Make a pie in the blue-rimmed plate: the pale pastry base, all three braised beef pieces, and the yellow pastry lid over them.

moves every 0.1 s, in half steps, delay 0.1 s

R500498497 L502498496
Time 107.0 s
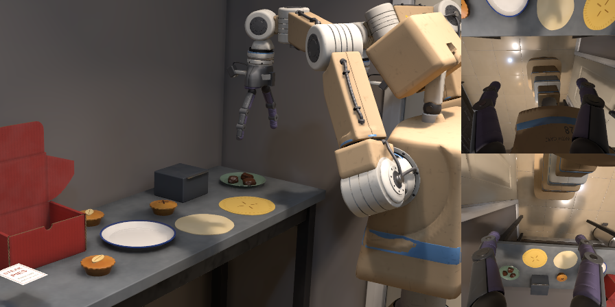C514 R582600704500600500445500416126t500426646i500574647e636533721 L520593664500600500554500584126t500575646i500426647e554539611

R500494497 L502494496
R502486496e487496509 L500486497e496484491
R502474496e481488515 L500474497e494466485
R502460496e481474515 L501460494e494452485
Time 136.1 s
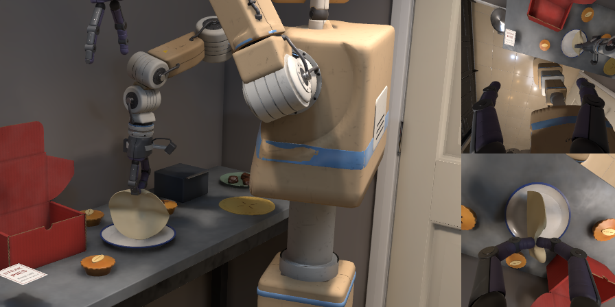C514 R451635677497600500479499402000t500488629i500504632e495544704 L444545612499600501530500596126t500575646i500426647e493489579

R509442528e511456523
R511454543
R516470556
R517484563
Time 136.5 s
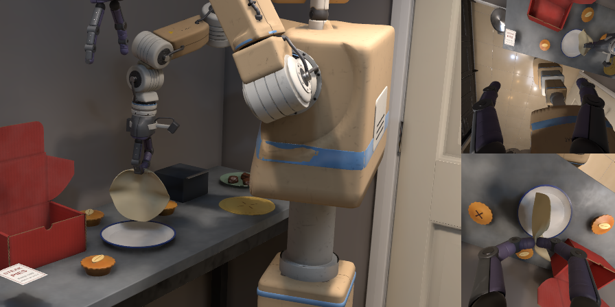C514 R453626685497600500479499402000t500488629i500504632e498537711 L444545612499600501530500595126t500575646i500426647e493489579

R517496563
R516498560
R513500552
R512502545
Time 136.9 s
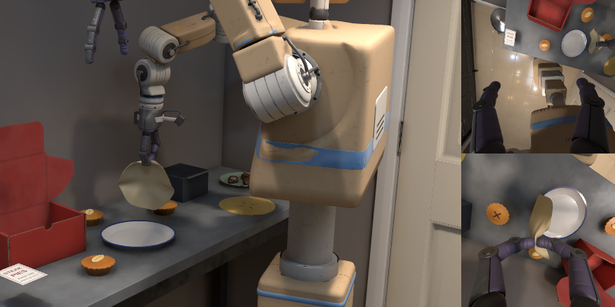C514 R455626698497600500479499402000t500488629i500504632e503536720 L444545612499600501530500596126t500575646i500426647e493489579

R510502535
R509500528
R507500519
R505498509
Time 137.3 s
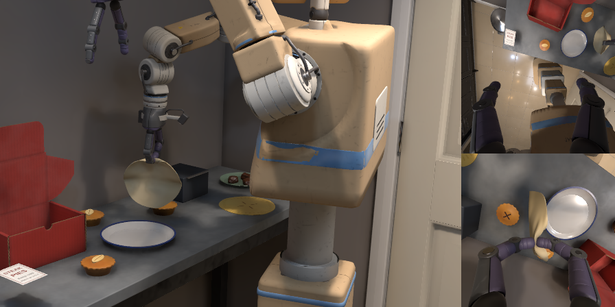C514 R457627704497600500479499402000t500488629i500504632e505537724 L444545612499600500530500596126t500575646i500426647e493489579

R505498504
hold
hold
hold
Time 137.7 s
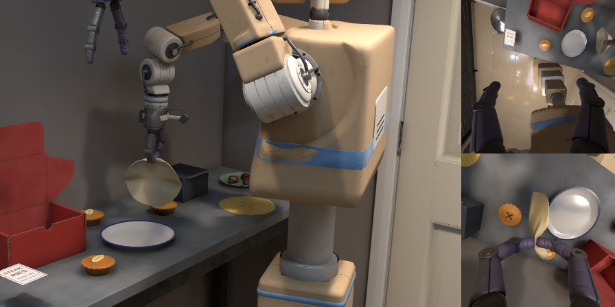C514 R457627705497600500479499402000t500488629i500504632e505537725 L444545612499600500530500596126t500575646i500426647e493489579

hold
R502496496
R501498494
hold
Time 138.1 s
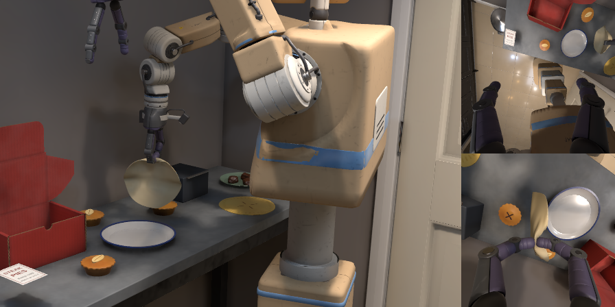C514 R457627705497600500479500402000t500488629i500504632e505537725 L444545612499600500530500596126t500575646i500426647e493489579

hold
hold
hold
hold
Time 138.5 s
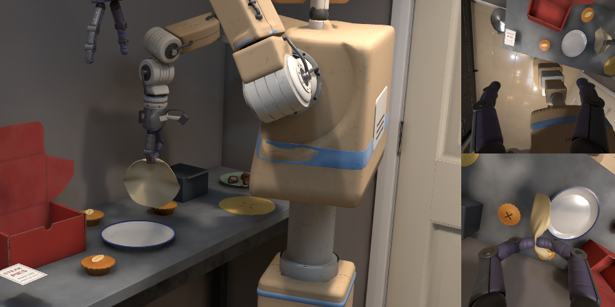C514 R457627704497600500479500402000t500488629i500504632e505537725 L444545612499600500530500595126t500575646i500426647e493489579

hold
hold
hold
hold
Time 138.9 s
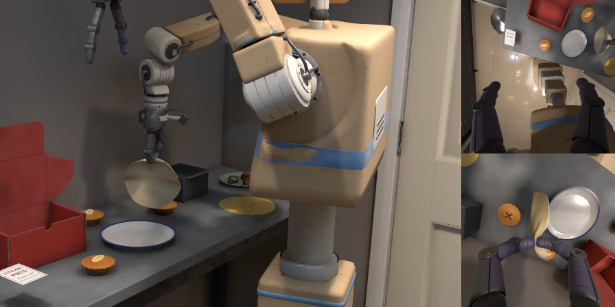C514 R457627704497600500479500402000t500488629i500504632e505537725 L444545612499600500530500596126t500575646i500426647e493489579

hold
hold
hold
hold
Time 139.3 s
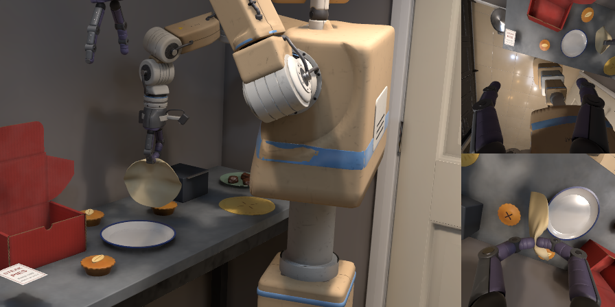C514 R457627704497600500479500402000t500488629i500504632e505537725 L444545612499600500530500596126t500575646i500426647e493489579

hold
hold
hold
hold
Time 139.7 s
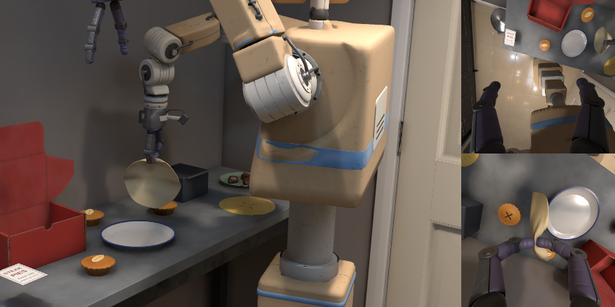C514 R457627704497600500479500402000t500488629i500504632e505537725 L444545612499600500530500596126t500575646i500426647e493489579

hold
hold
hold
hold
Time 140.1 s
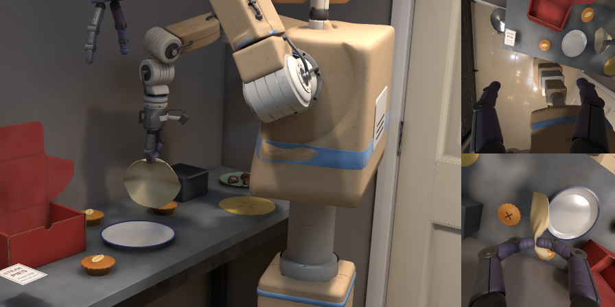C514 R457627704497600500479500402000t500488629i500504632e505537725 L444545612499600500530500596126t500575646i500426647e493489579

hold
hold
hold
hold
